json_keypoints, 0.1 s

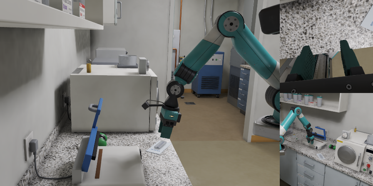R 596 158 144, 13 14 -98, 71 -71 0, 47. Camera -24 1055 547, 63 -75 -22, -76 -65 2
{"arm": {"points": [579.9, 141.8, 262.0, 572.1, 181.7, 144.2, 619.4, 134.3, 144.1]}}

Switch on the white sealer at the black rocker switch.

{"arm": {"points": [598.0, 141.5, 211.9, 607.7, 169.7, 94.9, 626.8, 150.6, 95.0]}}
